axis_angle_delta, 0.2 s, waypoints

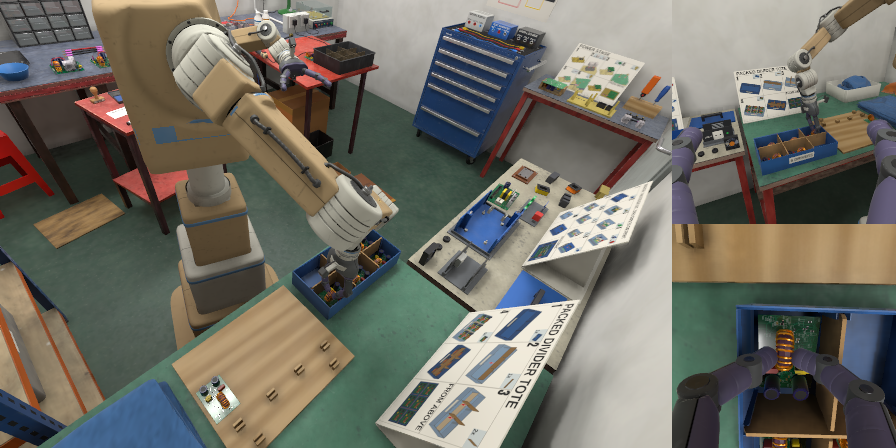R 227 -416 59, -17 -5 -98, -31 95 0, 10, tips 0 -13 146, 0 13 146. L 348 106 386, 0 -100 -7, -100 0 -1, 126, tips 0 75 146, 0 -74 147. Base. Camera -58 -823 812, 38 59 -71, 89 -43 12

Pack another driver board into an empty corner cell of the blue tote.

right position: 0.0 0.0 -0.3; rotation: 0.04 -0.99 0.16 0.1; gripper: 0.0; thumb: 0.0 1.5 -0.7; index: 0.0 -2.2 -1.0
left position: 0.0 0.0 0.0; rotation: -0.61 -0.79 0.04 0.1
base: 0.0 0.0 0.0
